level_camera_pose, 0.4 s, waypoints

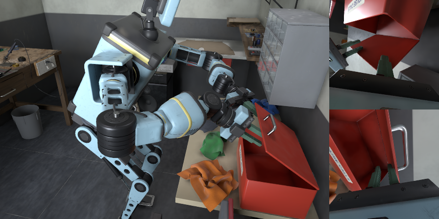R 312 462 632, 85 49 -18, 48 -87 -11, 21. L 352 456 794, 48 19 -86, 87 0 49, 0. Base. Camera 672, 0 49 87, 100 0 0
R578616408585549482548413489021 L588614448548519414587500549000 B500500500

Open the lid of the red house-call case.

R582611407587547482545412490021
